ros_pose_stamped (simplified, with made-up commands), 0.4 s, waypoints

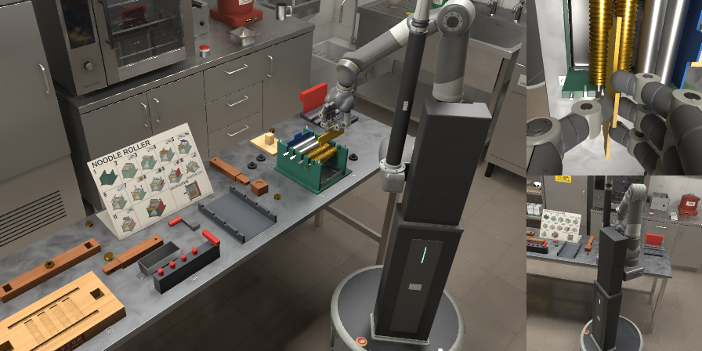R 214 365 1084, 12 13 -98, 61 77 18, 0, tips 0 -12 175, 30 5 176, 0 10 179, -30 5 176. Base. Camera -1558 430 2115, 80 10 -59, 13 -99 1
pose: {position: {x: 0.2137, y: 0.3652, z: 1.0842}, orientation: {x: 0.325, y: 0.941, z: 0.083, w: 0.036}}
gripper: {position: 0.0000}
thumb: {thumb_x: 0.0000, thumb_y: -0.0120, thumb_z: 0.1747}
index: {index_x: 0.0303, index_y: 0.0053, index_z: 0.1764}
middle: {middle_x: 0.0000, middle_y: 0.0104, middle_z: 0.1785}
ring: {ring_x: -0.0303, ring_y: 0.0054, ring_z: 0.1761}
base: {forward: 0.0000, left: 0.0000, turn_left: 0.000}

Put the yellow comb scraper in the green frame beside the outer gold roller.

pose: {position: {x: 0.1571, y: 0.3746, z: 1.0664}, orientation: {x: 0.322, y: 0.942, z: 0.085, w: 0.030}}
gripper: {position: 0.0005}
thumb: {thumb_x: 0.0000, thumb_y: -0.0049, thumb_z: 0.1717}
index: {index_x: 0.0303, index_y: 0.0047, index_z: 0.1763}
middle: {middle_x: 0.0000, middle_y: 0.0022, middle_z: 0.1752}
ring: {ring_x: -0.0303, ring_y: 0.0044, ring_z: 0.1758}
base: {forward: 0.0003, left: 0.0000, turn_left: 0.000}
